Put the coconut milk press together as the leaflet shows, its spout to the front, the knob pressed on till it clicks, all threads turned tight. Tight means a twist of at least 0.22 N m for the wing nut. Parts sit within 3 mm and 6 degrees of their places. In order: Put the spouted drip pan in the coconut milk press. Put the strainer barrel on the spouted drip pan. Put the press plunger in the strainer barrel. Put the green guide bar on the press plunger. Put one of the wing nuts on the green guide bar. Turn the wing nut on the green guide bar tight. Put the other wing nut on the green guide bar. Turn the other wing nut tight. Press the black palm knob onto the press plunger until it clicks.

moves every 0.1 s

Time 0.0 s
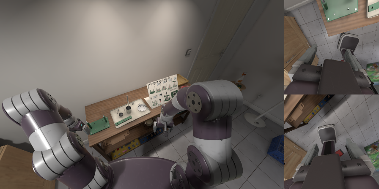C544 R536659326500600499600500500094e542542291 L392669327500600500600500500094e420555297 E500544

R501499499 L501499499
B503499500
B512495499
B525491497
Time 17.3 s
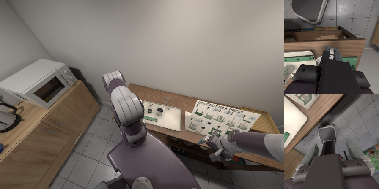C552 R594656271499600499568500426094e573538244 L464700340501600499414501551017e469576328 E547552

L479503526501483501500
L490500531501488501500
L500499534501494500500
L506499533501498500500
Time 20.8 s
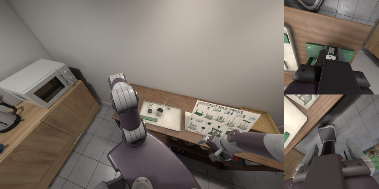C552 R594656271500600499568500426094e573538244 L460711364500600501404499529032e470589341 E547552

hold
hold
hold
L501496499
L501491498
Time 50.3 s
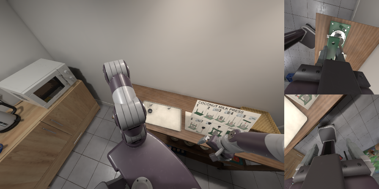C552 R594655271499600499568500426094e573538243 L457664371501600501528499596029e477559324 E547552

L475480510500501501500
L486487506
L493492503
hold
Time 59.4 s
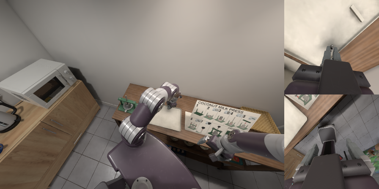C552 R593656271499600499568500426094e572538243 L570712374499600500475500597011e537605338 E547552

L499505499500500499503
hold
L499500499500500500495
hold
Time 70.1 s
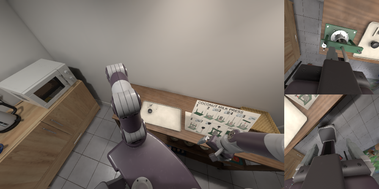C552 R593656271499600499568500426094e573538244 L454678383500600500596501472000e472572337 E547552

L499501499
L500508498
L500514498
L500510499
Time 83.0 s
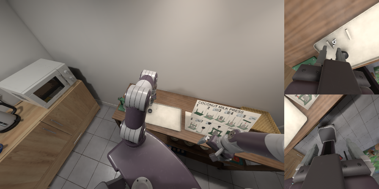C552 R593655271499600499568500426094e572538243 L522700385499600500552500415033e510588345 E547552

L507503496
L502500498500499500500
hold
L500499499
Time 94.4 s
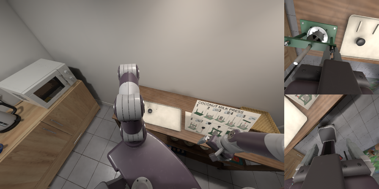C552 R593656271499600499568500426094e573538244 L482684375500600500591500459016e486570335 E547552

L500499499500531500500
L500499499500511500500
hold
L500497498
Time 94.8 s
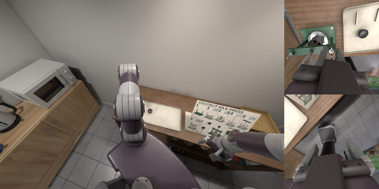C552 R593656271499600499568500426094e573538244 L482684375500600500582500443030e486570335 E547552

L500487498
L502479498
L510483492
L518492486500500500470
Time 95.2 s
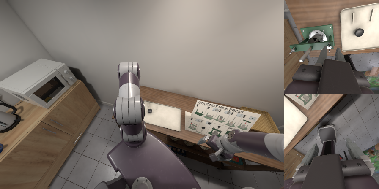C552 R594656271500600499568500426094e573538244 L484678373500600501582500443030e488565331 E547552

L514497489
hold
hold
L499501499
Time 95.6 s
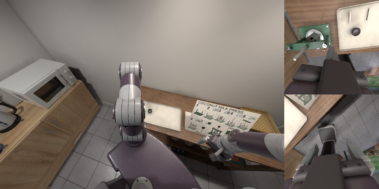C552 R593656271499600499568500426094e573538244 L487678371500600501582501443000e489564330 E547552

L500508499
L500514499
L500510499
L500503499
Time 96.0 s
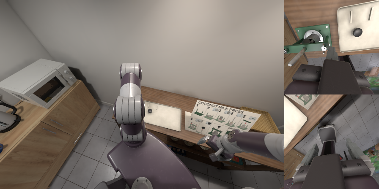C552 R593656271499600499568500426094e573538244 L487682371500600500582500443000e489567332 E547552

hold
hold
L494499493
L487499488
L485499489
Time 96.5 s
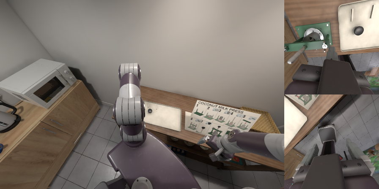C552 R593656271499600499568500426094e573538244 L485682369500600500582500443000e487566331 E547552

L486499495
L482499505
L478499513
L483500515500500500500
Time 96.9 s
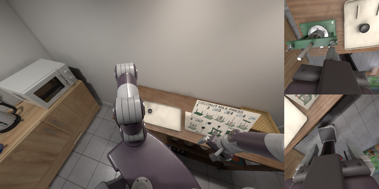C552 R593656271499600499568500426094e573538244 L478682370500600500582500443000e483567332 E547552

L493500515
L507499522
L518499526
L519499521
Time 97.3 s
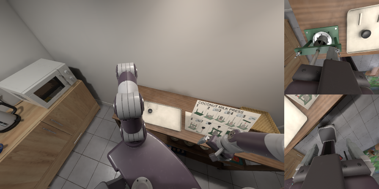C552 R594655271500600499568500426094e574538244 L478682378500600500582500443000e485570338 E547552

L517500507
L519499493
Re500500501 L522498484e512497489
L517498482
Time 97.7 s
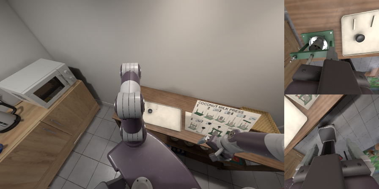C552 R594656271500600499568499426094e574538243 L487683379500600500582500443000e489570336 E547552

L507499482
L493499477
L482500472
L481500477
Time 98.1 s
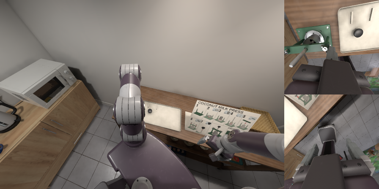C552 R593656271499600499568500426094e573538244 L486683371500600501582500443000e487567331 E547552

L483499490
L481499504
L478499513
L483500516
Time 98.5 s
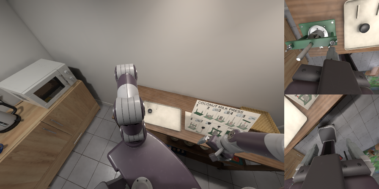C552 R593656271499600499568500426094e573538244 L478683369501600500582499443000e483568332 E547552

L493500516
L507499521
L517499526
L519499521
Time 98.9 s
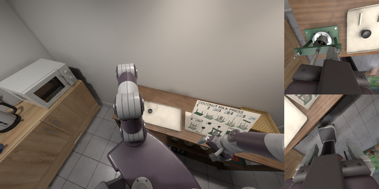C552 R594656271500600499568500426094e574538244 L478683378500600500582499443000e485571337 E547552

L517500507
L519499493
L522498484
L517498482
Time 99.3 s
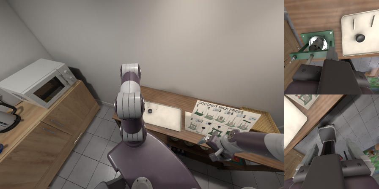C552 R594656271500600499568499426094e574538243 L486683379500600500582500443000e489570336 E547552

L507499482
L493500477
L482499472
L481499477
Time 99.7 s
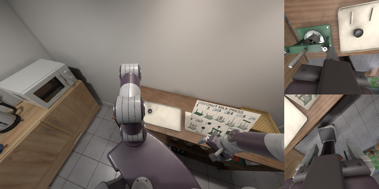C552 R593656271499600499568500426094e573538244 L486683371500600501582500443000e487567331 E547552

L483499491
L481500504
L478500513
L483500516
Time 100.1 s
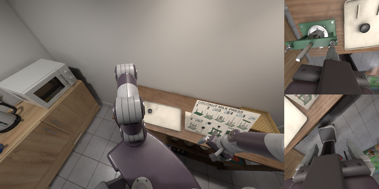C552 R593656271499600499568500426094e573538244 L478683369501600500582499443000e483568333 E547552

L493499516
L507499521
L517499526
L519499520
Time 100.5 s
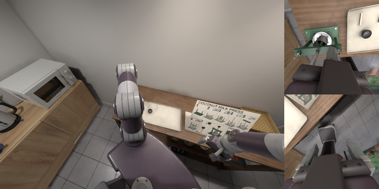C552 R594656271500600499568500426094e574538244 L479683380500600500582500443000e485571338 E547552

L517499507
L519499494
L522499484
L517499482
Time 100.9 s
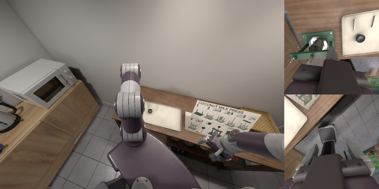C552 R594656271500600499568499426094e574538244 L487683379500600500582500443000e489570337 E547552

L507499482
Re500500501 L493499477e496496486
L483499471
L481499477
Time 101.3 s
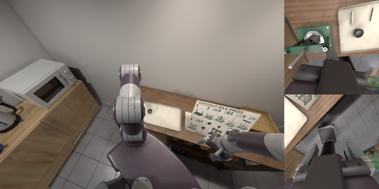C552 R593656271499600499568500426094e573538244 L485684369500600501582500443000e487568331 E547552

L483499490
L481500504
L478500513
L483500516
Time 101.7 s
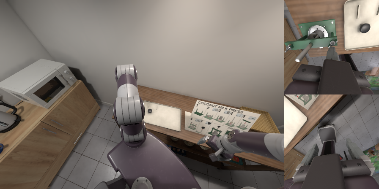C552 R593656271499600499568500426094e573538244 L477684370501600500582499443000e483569332 E547552

L493499516
L507499521
L517499526
L519499520
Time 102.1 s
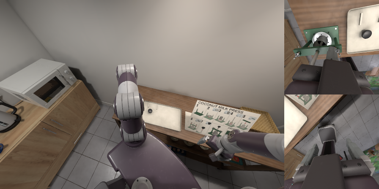C552 R594656271500600499568500426094e574538244 L479684380500600500582500443000e485572338 E547552

L515500508
L508499501
hold
hold
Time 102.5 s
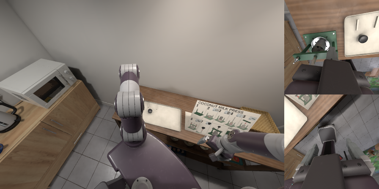C552 R593656271499600499568500426094e573538244 L483684382500600500582500443000e487572338 E547552

hold
L501491498
L500484496500500500530
L499486485
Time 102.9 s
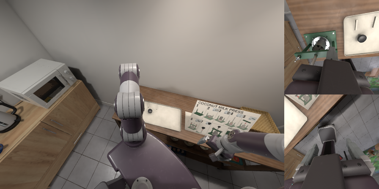C552 R594656271499600499568500426094e573538244 L483681381500600500582500443007e487570336 E547552

L497493474500500500538
L498497480
L499500492
L500508499
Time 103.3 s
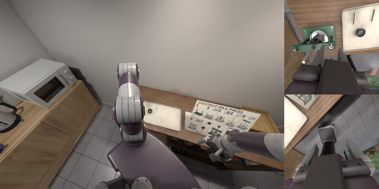C552 R594656271499600499568500426094e573538244 L482679375500600501582500443045e486567333 E547552

L500516500
L500515499
L500510498500500500460
L500504498500500500460
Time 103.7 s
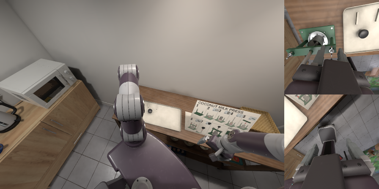C552 R593656271499600499568500426094e573538244 L482685374500600500582500443030e486571335 E547552

L500500498500500500470
L500499499
L500499499500503500500
L500499499500517500500
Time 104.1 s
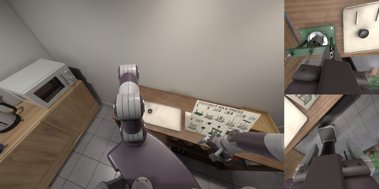C552 R593656271499600499568500426094e573538244 L482686374500600500582500443015e486571336 E547552

L500499499501532500500
L500499499501539500500
L500499499500541500500
L500499499500542500500
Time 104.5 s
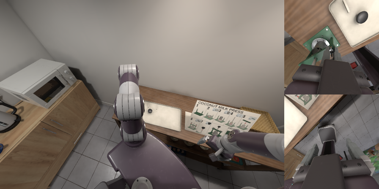C552 R594656271499600499568500426094e573538244 L482686375500600500547500412015e486571336 E547552

Re500500501 L500499499500541500500e500502497
L500499499500536500500
L500499499500530500500
L500499499500524500500
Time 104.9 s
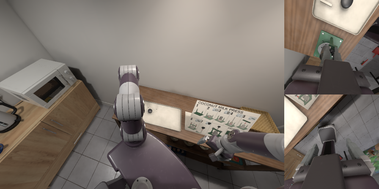C552 R593656271499600499568500426094e573538244 L482686375500600500488500401014e486572335 E547552

L500499499500519500500
L500499499500514500500
L500499499500510500500
L500499499500506500500
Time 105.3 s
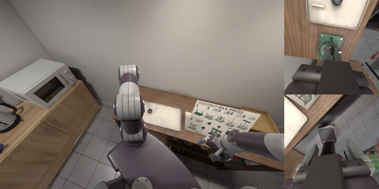C552 R593656271499600499568500426094e573538244 L482686375500600500469500405014e486572335 E547552

hold
hold
L500499499500502500531
hold
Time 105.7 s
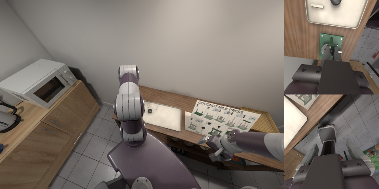C552 R593656271499600499568500426094e573538244 L482686375500600500467500406026e486572335 E547552

hold
hold
hold
hold
L500496498
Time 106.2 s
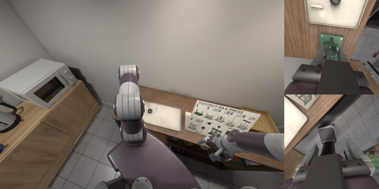C552 R593656271499600499568500426094e573538244 L482686375500600500466500406045e486572335 E547552

L500491498
L502482498500499500500
L506476498500496500503
L516482495500491500500
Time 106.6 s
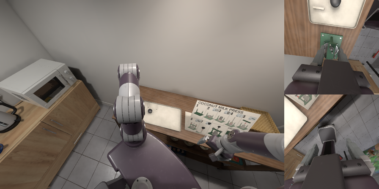C552 R594656271500600499568500426094e574538244 L483679374500600500468500405048e487567332 E547552

L526493491500485500504
L535509490500480500500
L540523489500476499504
L542531489500475499500
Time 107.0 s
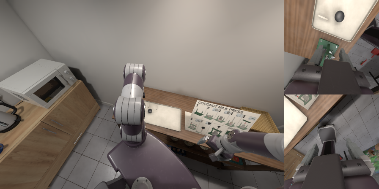C552 R593656271500600499568500426094e573538244 L497682371500600500496500400056e494568332 E547552

L542532489500476500504
L540530489500477500500
L536527490501479499500
L528521491501483499500
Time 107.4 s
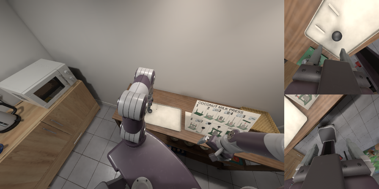C552 R593656271500600499568500426094e573538244 L512694367499600500527500404060e505577335 E547552

L520515493500487499500
L512509496500492499500
L506504497501496499500
L502501498
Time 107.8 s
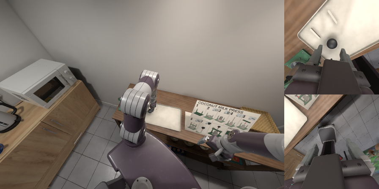C552 R593656271499600499568500426094e573538244 L520700365499600500543500410060e509581336 E547552

hold
hold
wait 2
L500499499
hold
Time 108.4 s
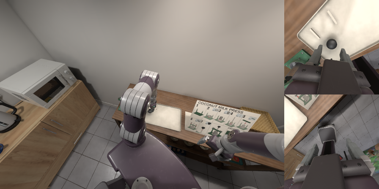C552 R593656271499600499568500426094e573538244 L520701365500600500543500410060e510581336 E547552

L500501499
L500504499
L500510499
L500516499500500499497
